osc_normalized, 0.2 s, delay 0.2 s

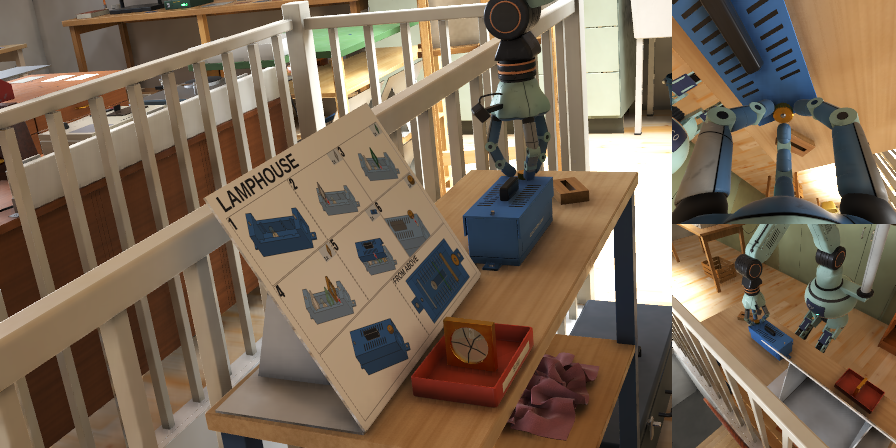R 471 8 94, -1 0 -100, 60 -80 -1, 27, tips 0 -22 146, 19 11 146, -19 11 147. Base. Camera 12 1350 521, 50 -80 -33, -87 -48 -13

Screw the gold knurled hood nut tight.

[-0.002, 0.001, 0.000, 0.010, -0.002, 0.689, 0.59, 0.000, 0.000, 0.000, 0.000, 0.000, 0.000, 0.000, 0.000, 0.000, 0.000, 0.000, 0.000]
